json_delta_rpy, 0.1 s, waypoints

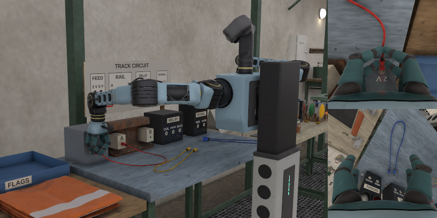R 302 -399 219, 0 0 -100, -58 82 0, 112, tips 19 -66 131, 19 66 131, -19 66 131, -19 -66 131. L 462 467 65, 3 0 -100, -1 100 0, 0, tips 19 6 127, 19 -4 127, -19 -12 129, -19 11 129. Base. Camera -746 1399 467, 66 -74 -14, -74 -67 0

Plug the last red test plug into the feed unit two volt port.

{"right": {"position": {"x": 1.1, "y": 0.0, "z": -0.4}, "rotation": {"roll": 0.2, "pitch": 0.0, "yaw": -0.2}, "thumb": {"thumb_x": 0.0, "thumb_y": 0.2, "thumb_z": 0.1}, "index": {"index_x": 0.0, "index_y": -0.2, "index_z": 0.1}, "middle": {"middle_x": 0.0, "middle_y": -0.2, "middle_z": 0.1}, "ring": {"ring_x": 0.0, "ring_y": 0.2, "ring_z": 0.1}}, "left": {"position": {"x": 14.2, "y": -0.5, "z": 0.1}, "rotation": {"roll": 0.3, "pitch": 0.6, "yaw": 0.2}, "grip": 0.01, "thumb": {"thumb_x": 0.0, "thumb_y": -20.8, "thumb_z": -13.1}, "index": {"index_x": 0.0, "index_y": 31.8, "index_z": -26.1}, "middle": {"middle_x": 0.0, "middle_y": 40.0, "middle_z": -31.0}, "ring": {"ring_x": 0.0, "ring_y": -39.8, "ring_z": -30.5}}, "base": {"forward": 0.1, "left": -0.1, "turn_left": 0.0}}
